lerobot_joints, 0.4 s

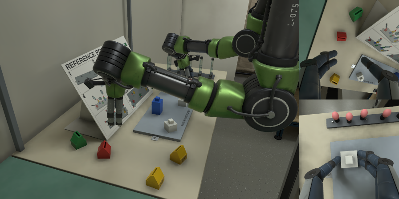R joints 11 6 79 -44 -93 -116, 407 -378 32, -41 -2 -91, -11 99 2, 38, tips 0 -28 145, 12 29 147, -12 26 146. L joints 13 -8 114 48 -87 109, 467 201 151, 15 -14 -98, 45 -87 20, 58, tips 0 38 145, 12 -37 146, -12 -37 147. Torso joints 769. Base. Camera 81 751 550, 39 -79 -47, -90 -44 0
{"right_j1.pos": 11.2, "right_j2.pos": 6.5, "right_j3.pos": 79.0, "right_j4.pos": -43.8, "right_j5.pos": -93.1, "right_j6.pos": -116.2, "right_grip.pos": 30, "right_thumb_x.pos": 0.0, "right_thumb_y.pos": -28.0, "right_thumb_z.pos": 145.1, "right_index_x.pos": 11.5, "right_index_y.pos": 28.6, "right_index_z.pos": 146.8, "right_middle_x.pos": -11.5, "right_middle_y.pos": 25.8, "right_middle_z.pos": 145.6, "left_j1.pos": 13.0, "left_j2.pos": -7.5, "left_j3.pos": 114.2, "left_j4.pos": 48.1, "left_j5.pos": -86.5, "left_j6.pos": 109.4, "left_grip.pos": 46, "left_thumb_x.pos": 0.0, "left_thumb_y.pos": 37.9, "left_thumb_z.pos": 145.2, "left_index_x.pos": 11.5, "left_index_y.pos": -36.7, "left_index_z.pos": 146.3, "left_middle_x.pos": -11.5, "left_middle_y.pos": -36.8, "left_middle_z.pos": 146.6, "t1.pos": 769.1, "forward.pos": 0.0, "left.pos": 0.0, "turn_left.pos": 0.0}

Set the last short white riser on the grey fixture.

{"right_j1.pos": 12.5, "right_j2.pos": 6.3, "right_j3.pos": 85.2, "right_j4.pos": -42.6, "right_j5.pos": -98.5, "right_j6.pos": -117.2, "right_grip.pos": 47, "right_thumb_x.pos": 0.0, "right_thumb_y.pos": -37.4, "right_thumb_z.pos": 145.1, "right_index_x.pos": 11.5, "right_index_y.pos": 36.0, "right_index_z.pos": 146.8, "right_middle_x.pos": -11.5, "right_middle_y.pos": 39.4, "right_middle_z.pos": 146.5, "left_j1.pos": 13.0, "left_j2.pos": -7.6, "left_j3.pos": 114.2, "left_j4.pos": 48.1, "left_j5.pos": -86.5, "left_j6.pos": 109.4, "left_grip.pos": 46, "left_thumb_x.pos": 0.0, "left_thumb_y.pos": 38.2, "left_thumb_z.pos": 145.2, "left_index_x.pos": 11.5, "left_index_y.pos": -37.0, "left_index_z.pos": 146.3, "left_middle_x.pos": -11.5, "left_middle_y.pos": -37.5, "left_middle_z.pos": 145.9, "t1.pos": 769.1, "forward.pos": 0.0, "left.pos": 0.0, "turn_left.pos": 0.0}
